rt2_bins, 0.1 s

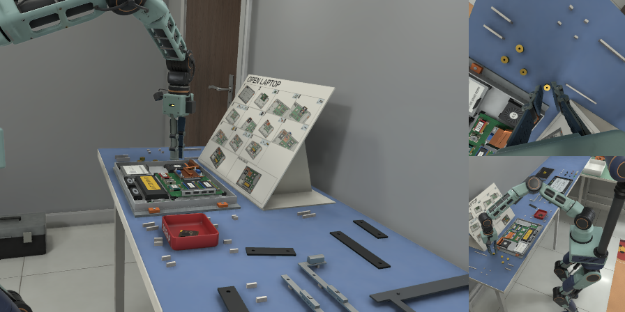R 616 75 25, 0 0 -100, 85 53 0, 23. Base. Camera -89 -987 329, 65 73 -23, 76 -65 7

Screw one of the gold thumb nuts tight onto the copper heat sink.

0 128 128 126 128 128 128 213 128 128 128
